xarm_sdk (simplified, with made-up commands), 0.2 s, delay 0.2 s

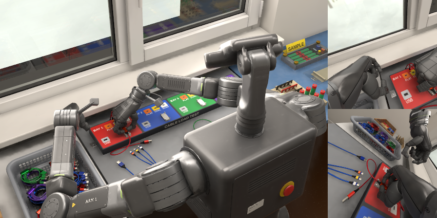R 556 79 34, -1 6 -100, -1 100 6, 0, tips 19 37 105, 19 58 108, 6 45 64, -10 42 57, -21 41 52. L 611 210 105, 12 -41 -90, -99 1 -13, 13, tips 17 -27 106, 17 -67 108, 6 -43 75, -10 -40 66, -22 -39 60. Base. Camera -482 551 1160, 64 -39 -67, -52 -85 0
right.set_servo_cartesian([555.6, 79.4, 34.5, 176.7, -0.6, -179.3])
right.set_gripper_position(0)
right.move_thumb(18.7, 36.6, 105.2)
right.move_index(18.6, 58.3, 107.6)
right.move_middle(6.3, 44.5, 63.8)
right.move_ring(-9.7, 42.4, 56.7)
right.move_little(-21.4, 41.2, 51.9)
left.set_servo_cartesian([611.4, 210.3, 105.2, -171.5, -23.8, -94.2])
left.set_gripper_position(111)
left.move_thumb(17.1, -27.5, 106.2)
left.move_index(17.2, -66.6, 108.1)
left.move_middle(6.3, -43.4, 74.6)
left.move_ring(-9.9, -39.9, 65.7)
left.move_little(-21.7, -38.9, 59.9)
base.move(0.0, 0.0, 0.0)

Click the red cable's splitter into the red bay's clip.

right.set_servo_cartesian([554.7, 74.6, 17.9, 177.0, 0.5, -179.3])
right.move_thumb(22.7, 62.0, 87.8)
right.move_index(25.5, 32.0, 85.7)
right.move_middle(6.3, 44.5, 63.4)
right.move_ring(-9.9, 42.9, 55.9)
right.move_little(-21.4, 41.4, 51.4)
left.set_servo_cartesian([611.1, 210.3, 105.4, -171.5, -23.7, -94.2])
left.set_gripper_position(113)
left.move_thumb(17.1, -27.7, 106.5)
left.move_index(16.9, -66.2, 108.3)
left.move_middle(6.0, -43.7, 74.4)
left.move_ring(-10.0, -40.0, 65.6)
left.move_little(-21.4, -38.9, 60.0)
base.move(-0.1, 0.0, 0.0)
